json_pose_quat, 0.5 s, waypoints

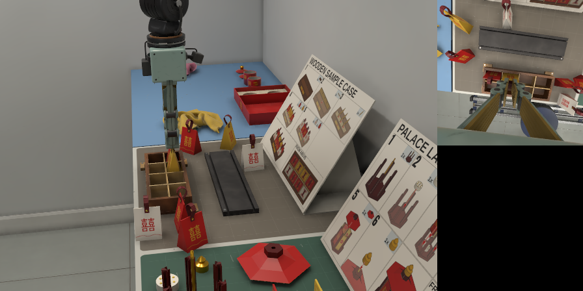R 702 485 121, -1 0 -100, 0 -100 0, 10. Camera 644 -803 651, 12 91 -40, 99 -15 -3
{"arm": {"position": [0.702, 0.485, 0.121], "rotation": [0.001, 1.000, -0.002, -0.003], "gripper": 0.010}}

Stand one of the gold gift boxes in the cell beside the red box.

{"arm": {"position": [0.702, 0.485, 0.106], "rotation": [0.000, 1.000, -0.002, -0.001], "gripper": 0.009}}
